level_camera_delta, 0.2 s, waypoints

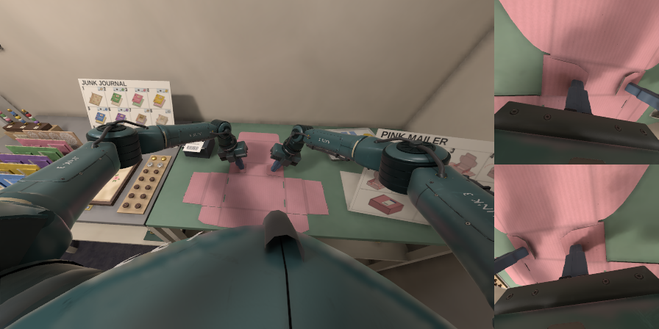R 117 556 452, -35 94 3, 93 35 -7, 0. L -25 555 464, 33 94 -3, 94 -33 -8, 0. Base. Head 9 50. Camera 578, 0 76 65, 100 0 0

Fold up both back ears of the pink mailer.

R500510501500500500500 L502512499499500500500 B500500500
